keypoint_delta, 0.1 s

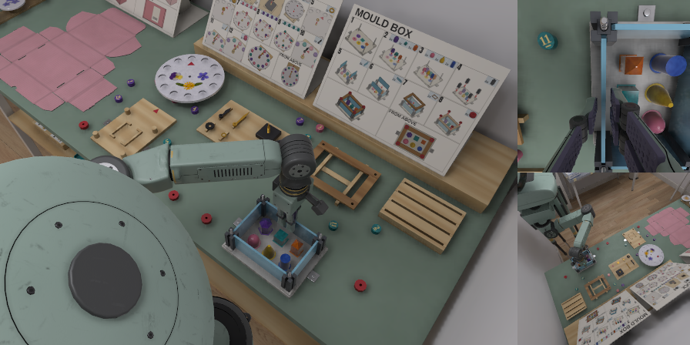R 73 921 523, 0 100 0, -63 0 -78, 17. Base. Camera 987, 0 81 58, 100 0 0

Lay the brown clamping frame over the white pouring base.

R500461500 B500500500
